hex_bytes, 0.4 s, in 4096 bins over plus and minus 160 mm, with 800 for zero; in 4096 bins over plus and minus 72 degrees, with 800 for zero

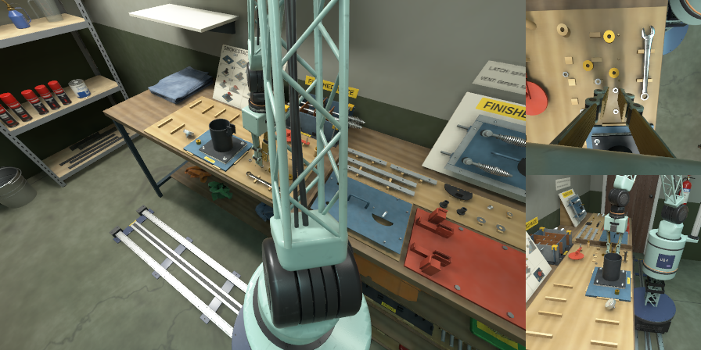R -3 626 657, 0 100 0, -69 0 -73, 25. Base. Camera 678, 0 74 67, 100 0 0

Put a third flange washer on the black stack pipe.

79776C7878037FF4E3D76800800800
